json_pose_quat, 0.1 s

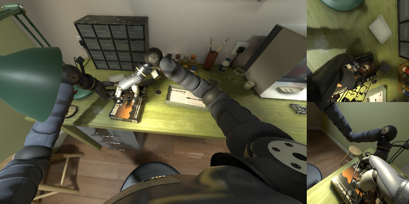R 441 13 97, -21 19 -96, 0 98 19, 35, tips 15 22 124, 24 77 125, 6 67 123, -10 43 56, -22 42 51. L 548 40 85, 10 -93 -34, -21 -35 91, 27, tips 15 -26 124, 24 -68 125, 6 -68 125, -10 -40 66, -21 -39 59. Camera 123 -20 467, 60 -17 -78, -27 -96 0
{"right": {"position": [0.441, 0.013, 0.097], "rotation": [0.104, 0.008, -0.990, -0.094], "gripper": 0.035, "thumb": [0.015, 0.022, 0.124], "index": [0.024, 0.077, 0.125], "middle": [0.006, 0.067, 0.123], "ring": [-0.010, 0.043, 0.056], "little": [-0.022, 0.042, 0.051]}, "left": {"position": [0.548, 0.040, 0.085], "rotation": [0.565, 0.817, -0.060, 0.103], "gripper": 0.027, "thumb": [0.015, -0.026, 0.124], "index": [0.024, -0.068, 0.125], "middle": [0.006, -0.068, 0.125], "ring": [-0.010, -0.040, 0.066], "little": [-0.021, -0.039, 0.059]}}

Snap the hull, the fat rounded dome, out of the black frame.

{"right": {"gripper": 0.017, "thumb": [0.018, 0.042, 0.119], "index": [0.022, 0.063, 0.123], "middle": [0.006, 0.064, 0.122]}, "left": {"position": [0.549, 0.053, 0.087], "middle": [0.006, -0.067, 0.125], "ring": [-0.010, -0.040, 0.065]}}
